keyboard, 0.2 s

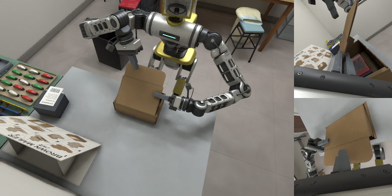R -39 585 569, 29 90 -32, -78 42 47, 0. L 61 687 486, -93 0 36, 22 78 58, 6. Base. Camera 1630, 2 83 56, 100 -2 0

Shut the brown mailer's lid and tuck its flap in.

R> d52 r2 s12 k2 q3 j13 L> x6
